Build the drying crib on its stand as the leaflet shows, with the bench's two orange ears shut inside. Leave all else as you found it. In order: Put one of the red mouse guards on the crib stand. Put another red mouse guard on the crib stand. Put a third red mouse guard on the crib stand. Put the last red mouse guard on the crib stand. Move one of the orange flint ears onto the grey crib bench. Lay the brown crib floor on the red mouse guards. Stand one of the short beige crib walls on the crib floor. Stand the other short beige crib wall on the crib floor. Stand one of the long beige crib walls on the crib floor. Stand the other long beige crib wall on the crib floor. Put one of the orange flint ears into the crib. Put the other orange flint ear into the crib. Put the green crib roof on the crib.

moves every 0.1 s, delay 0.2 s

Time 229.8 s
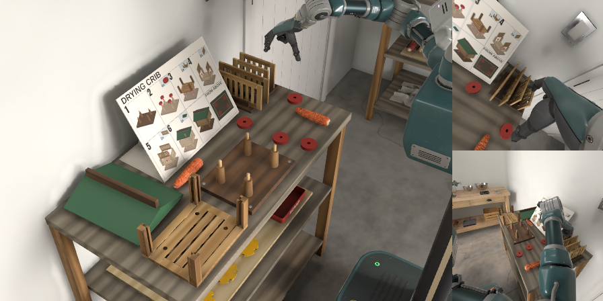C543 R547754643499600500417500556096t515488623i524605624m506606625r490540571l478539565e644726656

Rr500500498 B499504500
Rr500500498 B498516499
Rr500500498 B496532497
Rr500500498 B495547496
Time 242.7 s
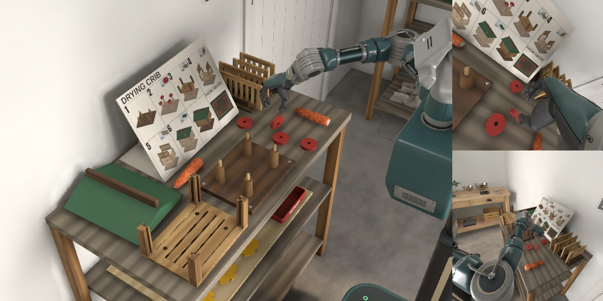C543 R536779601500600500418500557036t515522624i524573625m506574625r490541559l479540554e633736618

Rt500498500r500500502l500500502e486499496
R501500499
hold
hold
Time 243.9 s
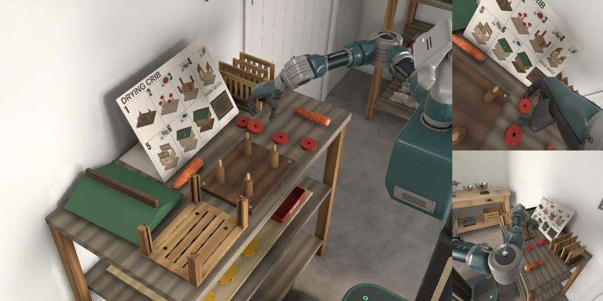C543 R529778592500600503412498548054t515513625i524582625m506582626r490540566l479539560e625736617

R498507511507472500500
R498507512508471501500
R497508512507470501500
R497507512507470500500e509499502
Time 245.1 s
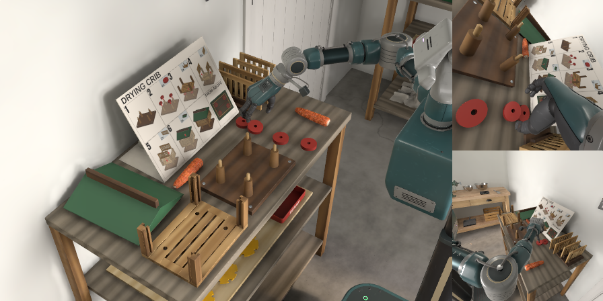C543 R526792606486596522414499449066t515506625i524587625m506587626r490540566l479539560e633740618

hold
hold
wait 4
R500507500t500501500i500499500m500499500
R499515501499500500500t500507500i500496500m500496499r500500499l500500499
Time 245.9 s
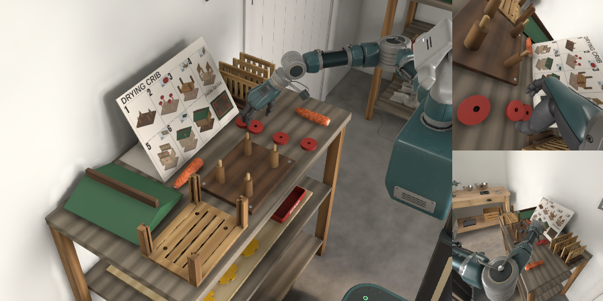C543 R526793607486596523414500449066t515506625i524587625m506587626r490540566l479539560e633741618

R498523503t500502500i500498500m500498500r500500501l501500500
R498524504499500500500t500505500i500497500m500497500r500499500l501500500
R498519503499500500500t500499500i501500500m501500500r500500501l500500501
R499513501i500501500
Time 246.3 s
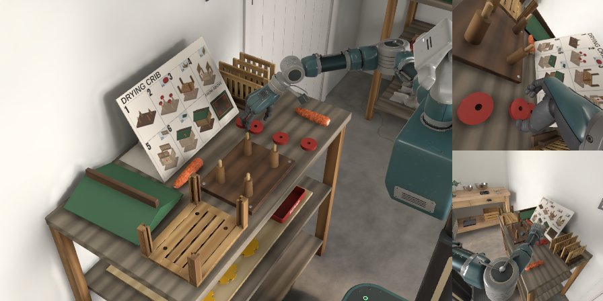C543 R525801608486597521414499449059t515510625i524584625m506585625r490540566l479539559e632745617

Ri500501500m500501500
hold
hold
Rt500502500i500497500m500497500
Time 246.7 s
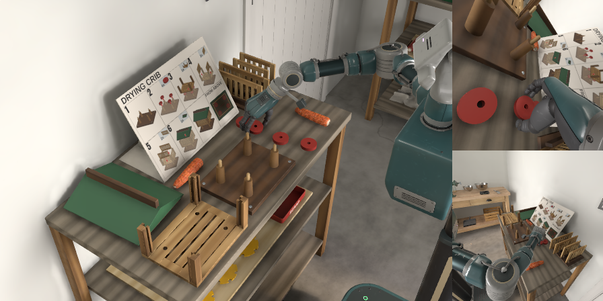C543 R525805609486597521414499449060t515510625i524585625m506585625r490540566l478539560e631746617

Rt500504500i500495500m500495500
Ri500495500m500495500
Rt500504500i500495500m500495500
Rt500504500i500495500m500495500
Rt500504500i500496500
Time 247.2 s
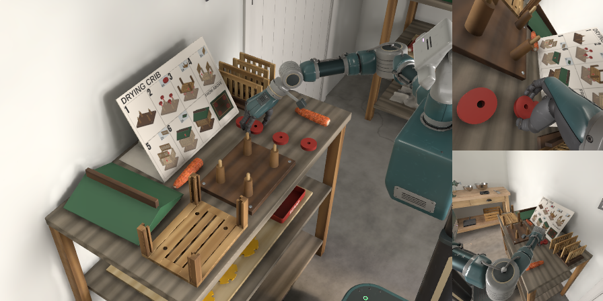C543 R525805609486597521414499449051t515513625i524579625m506579625r490540566l478539560e631746617

Rt500499500i500499500m500499500
Rt500505499i500498499m500498499r500500499l500500499
Rt501510499i499496500m500496499r500500497l501500497
Rt501514498i499495499m500495498
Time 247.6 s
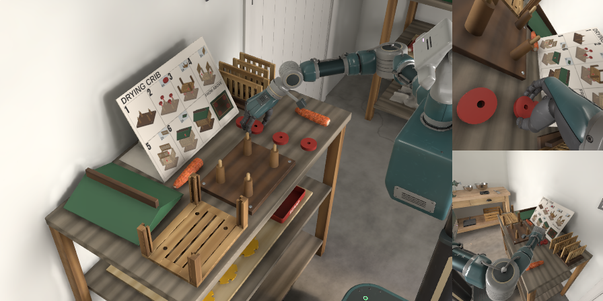C543 R525805609486597521414499449048t515514625i524577625m506577625r490540566l478539560e631746617

R500498499i499494500m500495499r500500497l501501497
R500492499t500513498i500492499m500493499r500500497l501501497e499494501
R498482497500502500500r500500497
R491470489498507500500r500500497l500500498
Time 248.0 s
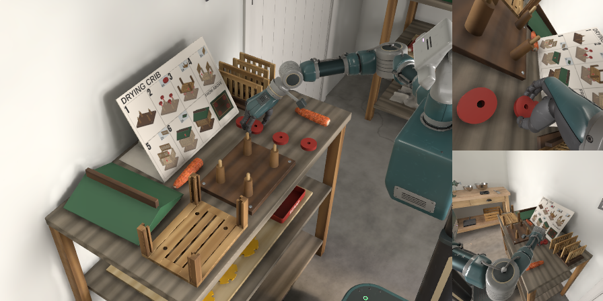C543 R525804609486597521414499449045t515516624i524577625m506576625r490540563l479540556e631746617

R481461479497513500500r500500497l500500498
R469460469496519499500t501512498i499493499l500500498
R463464460495524499500t501511498i499494499r500501497l500501498
R463470454494527499500t501511499m500494499l500501498e454485484
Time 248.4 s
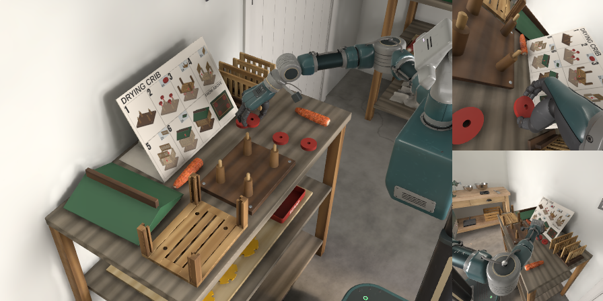C543 R516789600491598518405497468045t515516624i524576625m506576625r490540559l479540553e625740616

R468473450493528500500t501510499e457486482
R474477445493528500500r500501499l500501499e456489478
R479481442494529500500m500495499e454491473
R482483438494528500500i499495500r499501499e454490469
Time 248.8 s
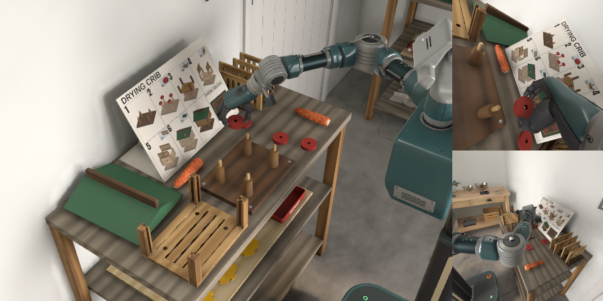C543 R504780583496599512400496501045t515515624i524576625m506575626r490541557l478541551e607734609

R485486437494528500500r499501499
R488488441494526500500
R489490447495523500500
R492497457496518500500t500509499i500496499m500496499r500501500
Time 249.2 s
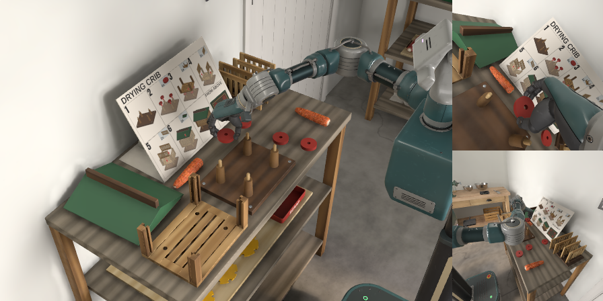C543 R498774559500600505408498538046t515515624i524576626m506575626r490542556l478542551e589731596

R494504467497514500500
R497510480498508500500t500508499
R499510490499504500500t500509499
R500507498t501510499
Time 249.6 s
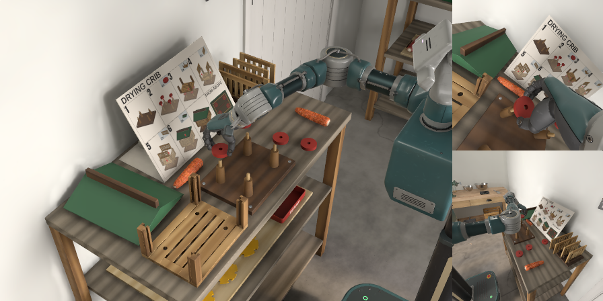C543 R495775545500600500417500556046t515515624i524576625m507576626r490543556l478542551e579732585

Rt501511499i499495500
hold
Ri499495499m500495498
hold
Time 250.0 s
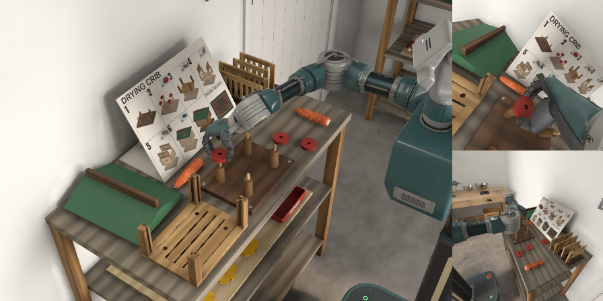C543 R494776545500600500418500557046t515516624i524576626m507576626r490543556l478542551e579733584

Rt500508499
Rt500510499
Rt500512498i499494499
Rt501514498m500494499
hold
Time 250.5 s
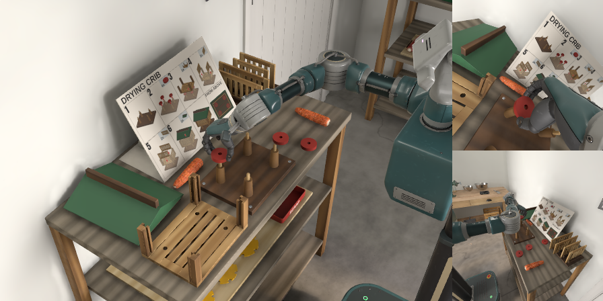C543 R494776545500600500418500557045t515515624i524576625m507575625r490543556l478542551e579733584

hold
R501501499t501513499
R501503498
R500504498
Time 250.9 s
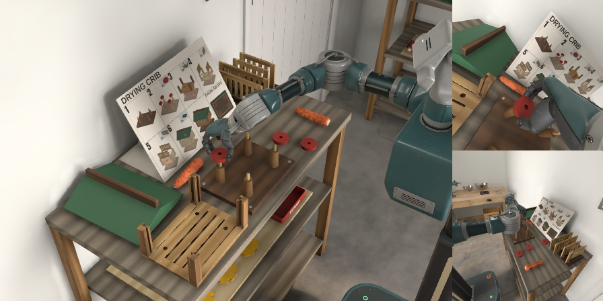C543 R494776545500600500418500557045t515516624i523576625m507576625r490543556l478542551e579733585

R500504499t500512499
R500504499t500511499m499495499e500498500
R501505499i500495500e499499499
R501504499t500510499
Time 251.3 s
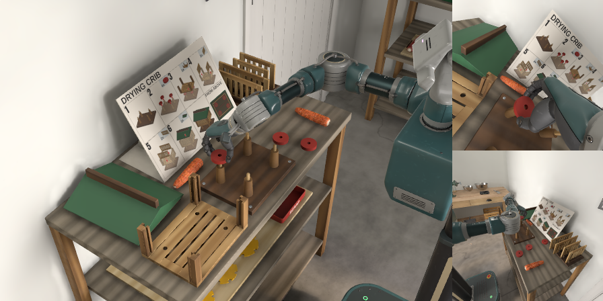C543 R494778545500600500418500557045t515515625i523576625m506576625r490543556l478542551e579733584

R501505499
R501505499t500509498m500496499
R500505499t500508499i500496499
R500505499t500507499m501497499
